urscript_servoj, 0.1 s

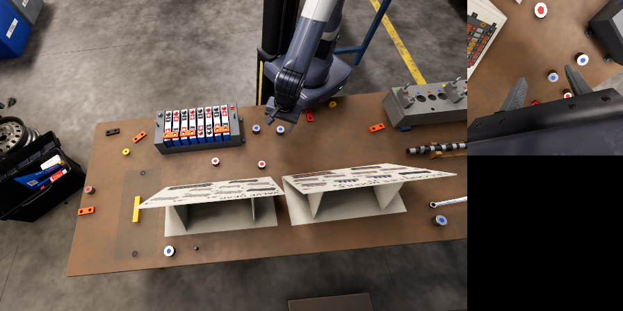R joints 64 21 110 -1 49 -4, 208 -304 1017, -1 -1 -100, -86 -52 2, 67. Torso joints 578. Base. Camera 527 -678 1756, -39 21 -90, 58 81 -7
servoj([1.1086, 0.3683, 1.9188, -0.0209, 0.8504, -0.0670])
rq_move(99)
set_torso([0.578])
set_base([0.000, 0.000, 0.0000])

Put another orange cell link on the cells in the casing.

servoj([0.9601, 0.3458, 1.9619, -0.0104, 0.8301, 0.1932])
set_base([0.000, 0.000, 0.0004])
